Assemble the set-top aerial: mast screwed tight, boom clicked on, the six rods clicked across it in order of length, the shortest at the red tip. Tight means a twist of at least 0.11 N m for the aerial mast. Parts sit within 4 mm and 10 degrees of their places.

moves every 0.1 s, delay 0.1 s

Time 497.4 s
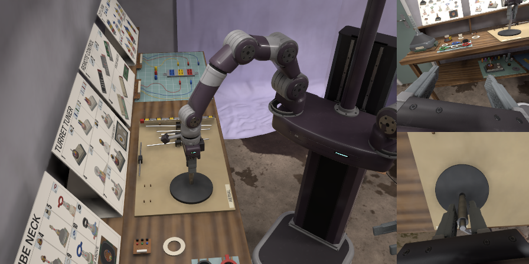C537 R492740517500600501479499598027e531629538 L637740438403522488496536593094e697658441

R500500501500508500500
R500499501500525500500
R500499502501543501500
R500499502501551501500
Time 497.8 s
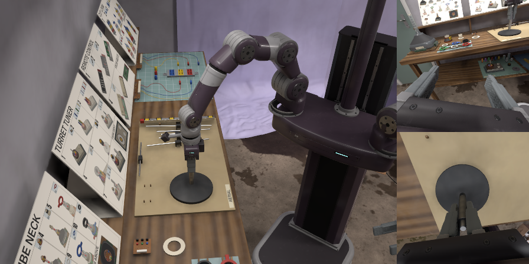C537 R492740517501600501498500600018e531629538 L637740438403522488496536593094e697658441

R500499502501553501500
R500499502501553501500
R500499502502552501500
R500499502502552500500
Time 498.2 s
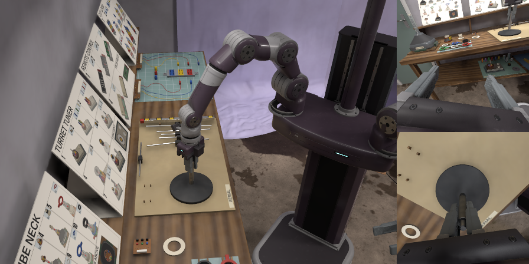C537 R492740517500600500571500570017e531629538 L637740438403522488496536593094e697658442

R500499502501552500500
R500499502501553500500
R500499502502553500500
R500499502502552500500
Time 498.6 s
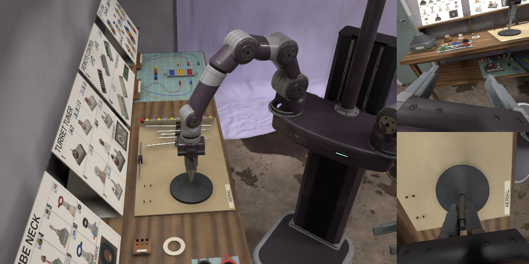C537 R492740517500600500600500497017e531629538 L637740438403522488496536593094e697658442

R500499502501552500500
R500499502501553500500
R500499502501553500500
R500499502501552500500
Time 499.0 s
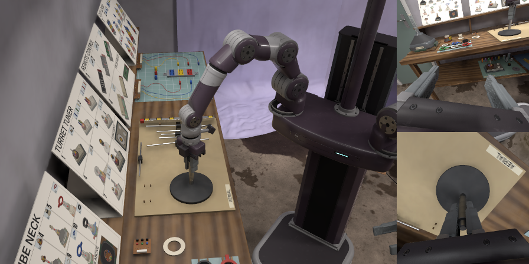C537 R492740517500600500566500425017e531629538 L637740438403522488496536593094e697658442

R500499502501552500500
R500499502501552501500
R500499502502553501500
R500499502502553500500
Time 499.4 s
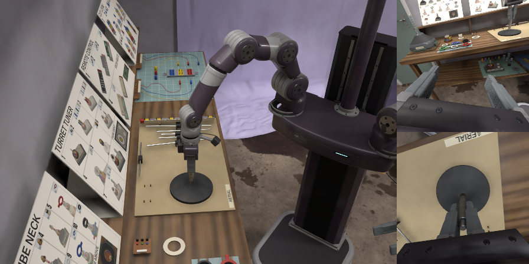C537 R492740517500600500491500400017e531629538 L637740438403522488496536593094e697658442

R500499502501552501500
R500499502502552501500
R500499502502553500500
R500499502501553500500
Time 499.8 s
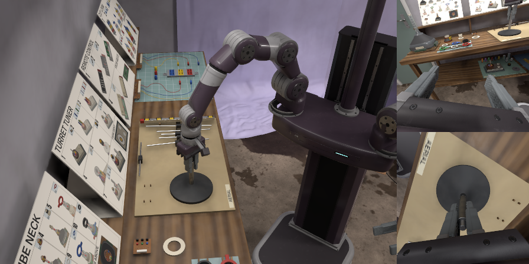C537 R492740517500600500422500438017e531629538 L637740438403522488496536593094e697658442

R500499502502553500500
R500499502502552500500
R500499502502552500500
R500499502501553500500
